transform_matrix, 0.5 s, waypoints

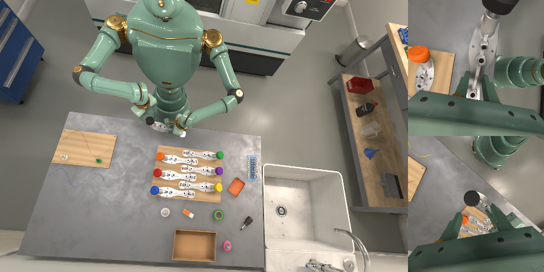R 464 -49 246, 0 12 -99, -75 66 7, 64. L 475 57 106, -6 -44 -90, -99 12 0, 27. Base. Camera 887 110 1151, -35 12 -93, -3 99 14
right matrix: -0.660 -0.751 0.005 0.464 -0.746 0.656 0.117 -0.049 -0.091 0.074 -0.993 0.246; gripper: 0.064
left matrix: -0.107 -0.993 -0.057 0.475 -0.892 0.121 -0.436 0.057 0.439 0.004 -0.898 0.106; gripper: 0.027
base: 0.000 0.000 0.000

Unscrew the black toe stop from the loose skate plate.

right matrix: -0.658 -0.753 0.009 0.464 -0.747 0.654 0.119 -0.046 -0.096 0.071 -0.993 0.245
left matrix: -0.104 -0.993 -0.063 0.474 -0.874 0.121 -0.470 0.057 0.474 0.007 -0.880 0.112; gripper: 0.000
